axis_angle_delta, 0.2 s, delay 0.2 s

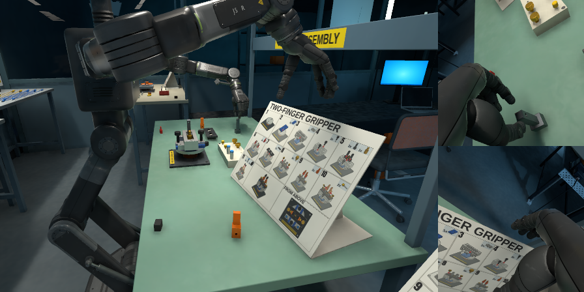R 511 -419 329, 0 0 -100, 100 0 0, 96, tips 15 -12 123, 21 106 124, 4 106 125, -13 107 122, -28 104 102. L 548 292 102, -1 -1 -100, -17 99 -1, 16, tips 15 -25 125, 15 -69 126, 6 -43 74, -10 -40 66, -21 -39 60. Base. Camera 181 -995 429, 19 92 -35, 98 -20 0

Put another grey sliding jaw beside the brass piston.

right position: 0.0 0.0 0.0; thumb: 0.0 0.0 0.0
left position: 0.1 0.0 -0.5; rotation: 0.53 -0.56 -0.64 0.4; gripper: 1.6; thumb: 0.0 0.0 0.0; index: 0.0 0.0 0.0; middle: 0.0 -0.1 0.0; ring: 0.0 0.0 0.0; little: 0.1 0.0 0.0
base: 0.0 0.0 0.0
